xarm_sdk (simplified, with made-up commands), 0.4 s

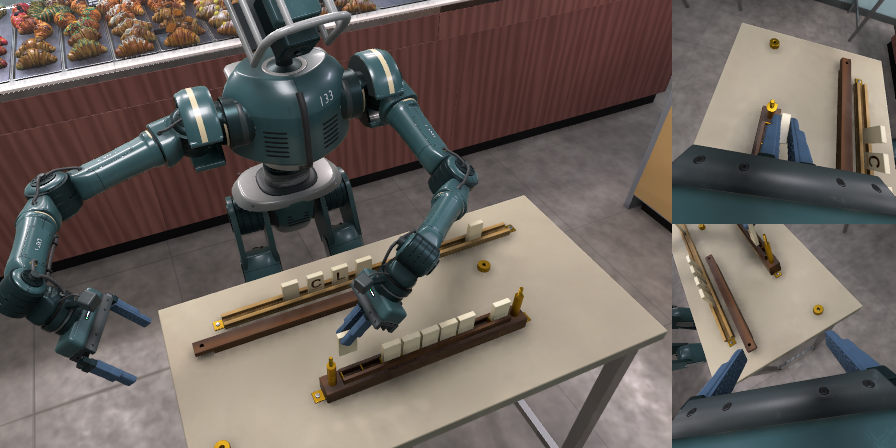R 473 -441 1036, 22 61 -76, 94 -34 0, 110. L 559 -81 987, -1 -66 -75, -100 0 0, 11. Base. Camera 1137 -306 1834, -69 26 -67, 37 93 -3
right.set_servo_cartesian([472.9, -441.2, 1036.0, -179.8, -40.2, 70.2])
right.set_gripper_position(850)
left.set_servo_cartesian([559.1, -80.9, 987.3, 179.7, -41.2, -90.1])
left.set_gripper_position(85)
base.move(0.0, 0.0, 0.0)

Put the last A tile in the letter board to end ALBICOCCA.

left.set_servo_cartesian([580.5, -80.7, 962.1, 180.1, -41.1, -90.1])
left.set_gripper_position(0)
base.move(-0.1, 0.1, 0.0)
